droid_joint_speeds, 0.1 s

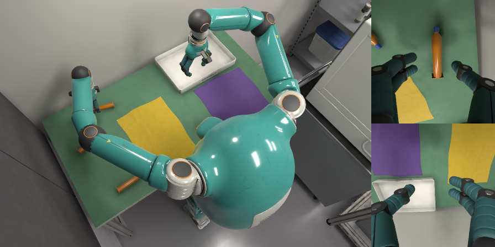R joints 109 47 -53 102 113 -112 -4, 366 -64 338, 0 0 -100, 0 100 0, 57, tips 0 -40 146, 12 34 147, -12 34 147. L joints 88 54 -77 57 -86 82 0, 610 321 83, 6 0 -100, 93 -37 5, 58, tips 0 40 146, 12 -35 147, -12 -35 147. Torso joints 480. Base. Camera -161 372 1201, 36 -27 -89, -57 -82 2

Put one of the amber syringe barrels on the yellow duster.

[0.00, -0.01, 0.00, 0.00, 0.00, 0.00, 0.01, 0.70, 0.000, 0.138, -0.020, 0.000, -0.099, -0.020, 0.000, -0.099, -0.020, -0.07, -0.17, -0.04, -0.19, -0.08, -0.14, 0.29, 0.64, 0.000, -0.117, -0.010, 0.000, 0.077, -0.020, 0.000, 0.077, -0.020, 0.000, 0.000, 0.000, 0.00]
